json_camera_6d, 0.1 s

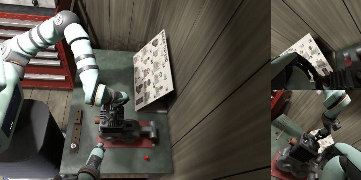R -132 237 679, -6 34 94, 37 -87 33, 14, tips 14 20 91, 14 58 92, 6 36 62. L -64 67 831, -9 49 87, -82 45 -34, 4, tips 15 -25 90, 15 -48 92, 6 -37 61. Base. Camera 1797, 13 -51 -85
{"right": {"position": [-0.132, 0.237, 0.679], "rotation": [-0.928, -0.365, 0.074, 0.368, -0.868, 0.332], "gripper": 0.014, "thumb": [0.014, 0.020, 0.091], "index": [0.014, 0.058, 0.092], "middle": [0.006, 0.036, 0.062]}, "left": {"position": [-0.064, 0.067, 0.831], "rotation": [0.562, 0.744, -0.360, -0.822, 0.455, -0.343], "gripper": 0.004, "thumb": [0.015, -0.025, 0.090], "index": [0.015, -0.048, 0.092], "middle": [0.006, -0.037, 0.061]}, "base": [0.000, 0.000, 0.000]}

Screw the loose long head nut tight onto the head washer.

{"right": {"position": [-0.132, 0.238, 0.679], "rotation": [-0.928, -0.366, 0.074, 0.369, -0.868, 0.332], "gripper": 0.014, "thumb": [0.014, 0.020, 0.091], "index": [0.014, 0.058, 0.092], "middle": [0.006, 0.036, 0.062]}, "left": {"position": [-0.063, 0.069, 0.830], "rotation": [0.088, 0.856, -0.510, -0.993, 0.033, -0.116], "gripper": 0.000, "thumb": [0.015, -0.033, 0.087], "index": [0.017, -0.040, 0.087], "middle": [0.006, -0.037, 0.058]}, "base": [0.000, 0.000, 0.000]}
